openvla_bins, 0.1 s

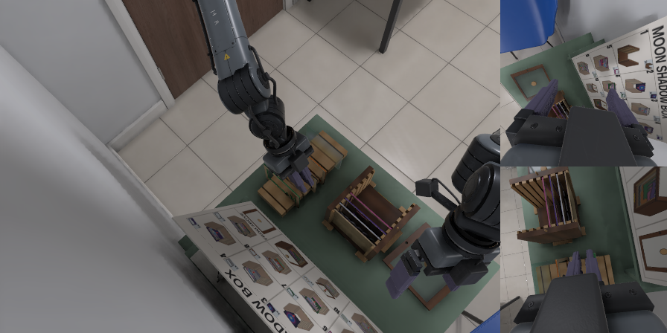R 123 37 937, 43 65 63, -73 66 -18, 12. L 271 183 642, -15 69 71, -97 4 -24, 94. Base. Camera 1039, -10 -36 -93

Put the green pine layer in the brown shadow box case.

114 124 134 127 129 128 43 128 128 128 128 128 128 255 128 128 128
